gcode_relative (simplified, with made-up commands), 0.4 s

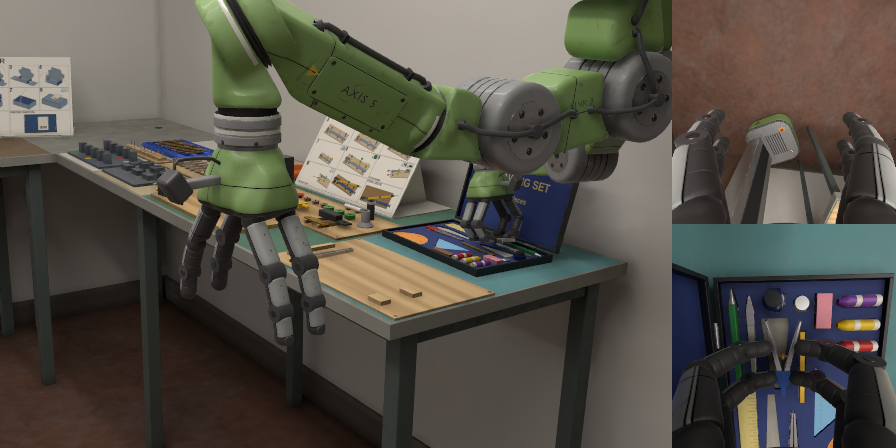R 320 -440 21, -18 12 -98, 55 84 0, 21, tips 19 -19 130, 18 18 130, -18 13 130, -18 -16 130. L 320 531 217, 0 0 -100, 92 -38 0, 126, tips 18 74 147, 18 -74 147, -18 -74 147, -18 74 147. Base. Camera -54 1159 495, 40 -88 -26, -91 -42 3

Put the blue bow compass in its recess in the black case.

T1 G91 G1 X-4.6 Y-6.0 Z-9.6 A-0.3 B-0.6 C0.8 S5.9
